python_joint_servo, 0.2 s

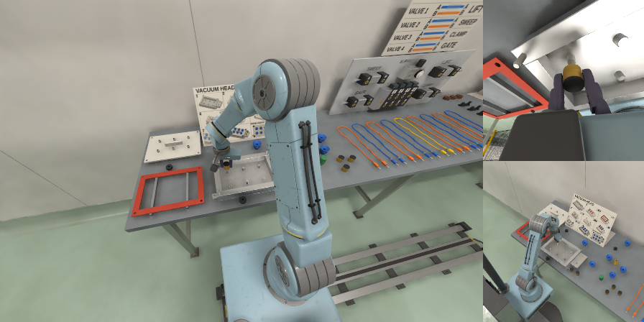R joints -5 29 18 113 -25 46 32, 490 149 70, -1 0 -100, -22 -97 0, 27. Torso joints 499. Base. Camera 17 168 625, 65 -14 -75, -21 -98 0
arm.servo_j([-0.084, 0.506, 0.322, 1.980, -0.443, 0.808, 0.563])
arm.gripper.move(0.027)
torso.move(0.499)
base.move(0.000, 0.000, 0.000)

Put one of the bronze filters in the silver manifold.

arm.servo_j([-0.087, 0.513, 0.320, 1.985, -0.443, 0.794, 0.571])
arm.gripper.move(0.017)
